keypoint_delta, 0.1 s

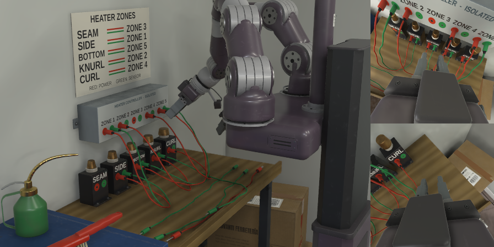R 140 527 1864, -36 72 60, 86 1 51, 28. L -46 421 1705, -67 72 18, 29 4 96, 28. Base. Camera 680, 0 26 97, 100 1 0

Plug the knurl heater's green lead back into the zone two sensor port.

R499500500 L518521477492508463507501460 B500500500
